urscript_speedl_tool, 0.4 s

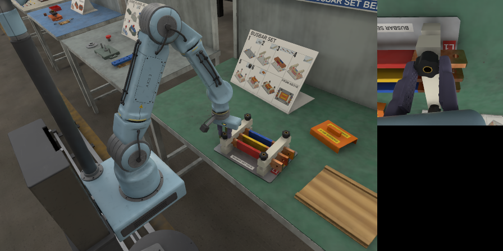R 45 719 812, 0 100 0, -83 0 56, 29. Camera 824, -8 63 77, 99 12 0

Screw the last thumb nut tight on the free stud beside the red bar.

speedl(in_tool([-0.028, -0.014, 0.001, 0.01, 0.00, 2.20]), a=5)
rq_move(255)
